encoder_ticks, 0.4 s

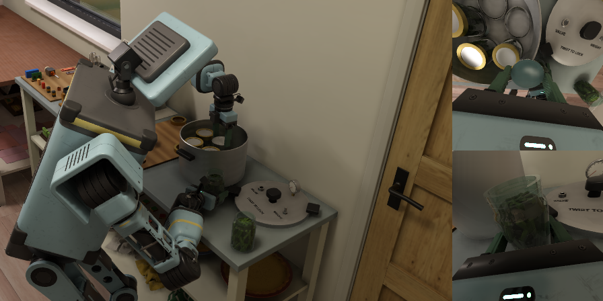R joints 59 7 -87 97 -33 -39 -107, 406 202 42, 61 76 -20, 78 -63 -1, 75. L joints 129 60 -99 120 98 -90 86, 425 274 215, 1 0 -100, 44 -90 0, 65. Torso joints 436. Base. Camera 171 -1315 1082, 15 86 -49, 99 -13 7
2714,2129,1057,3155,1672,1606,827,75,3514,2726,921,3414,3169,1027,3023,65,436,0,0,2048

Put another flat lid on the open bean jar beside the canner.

2717,2130,1057,3159,1676,1603,824,70,3485,2621,897,3391,3143,1081,3187,59,435,0,0,2048
